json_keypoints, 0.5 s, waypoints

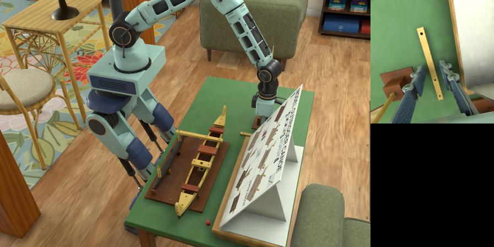R 570 -27 24, 0 0 -100, 2 -100 0, 35. Base. Camera 720 -1133 1001, -30 71 -64, 94 35 -6
{"arm": {"points": [569.7, -26.5, 143.9, 569.4, 0.3, 23.8, 570.6, -54.2, 24.0]}, "base": [0.0, 0.0, 0.000]}

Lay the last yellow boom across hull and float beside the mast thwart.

{"arm": {"points": [569.6, -26.5, 143.9, 569.8, -17.0, 23.9, 570.2, -37.0, 23.9]}, "base": [-0.1, 0.1, 0.000]}
